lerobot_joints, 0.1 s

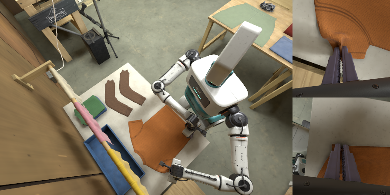R joints 78 -13 -93 98 -102 77 4, 227 195 17, -8 23 -97, 95 31 0, 6. L joints 81 62 -88 99 85 -85 -4, 459 341 15, 0 0 -100, -65 -76 0, 6. Torso joints 283. Base. Camera 571 272 1152, -13 -40 -91, -92 39 -4
{"right_j1.pos": 78.2, "right_j2.pos": -13.2, "right_j3.pos": -93.2, "right_j4.pos": 98.5, "right_j5.pos": -102.3, "right_j6.pos": 77.0, "right_j7.pos": 4.0, "right_grip.pos": 5, "left_j1.pos": 80.8, "left_j2.pos": 62.3, "left_j3.pos": -87.7, "left_j4.pos": 99.3, "left_j5.pos": 85.0, "left_j6.pos": -85.0, "left_j7.pos": -3.7, "left_grip.pos": 4, "t1.pos": 282.9, "forward.pos": 0.0, "left.pos": 0.0, "turn_left.pos": 0.0}

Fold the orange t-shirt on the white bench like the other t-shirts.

{"right_j1.pos": 78.2, "right_j2.pos": -11.1, "right_j3.pos": -92.6, "right_j4.pos": 100.7, "right_j5.pos": -102.7, "right_j6.pos": 76.3, "right_j7.pos": 4.1, "right_grip.pos": 1, "left_j1.pos": 82.3, "left_j2.pos": 60.5, "left_j3.pos": -87.2, "left_j4.pos": 99.7, "left_j5.pos": 84.8, "left_j6.pos": -87.9, "left_j7.pos": -2.9, "left_grip.pos": 5, "t1.pos": 282.8, "forward.pos": 0.1, "left.pos": 0.0, "turn_left.pos": 0.0}
